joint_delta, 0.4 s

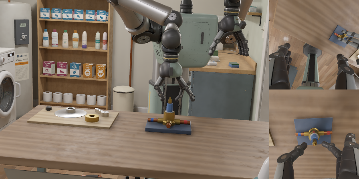R joints -50 143 46 105 -63 27 82, 532 -247 1010, -1 3 -100, 34 94 3, 40, tips 0 -29 144, 23 92 138, 0 29 146, -23 90 139. L joints 143 2 -121 84 -68 55 -102, 517 0 1192, 0 0 -100, 0 -100 0, 126, tips 0 76 145, 23 -74 147, 0 -74 147, -23 -74 147. Torso joints 723. Base. Camera 1984 -813 1393, -94 27 -22, 27 96 4

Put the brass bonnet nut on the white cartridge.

R590434447532458523400532t500484500i500509492m500515500r500512491 L500498500498500501500500 B500500500
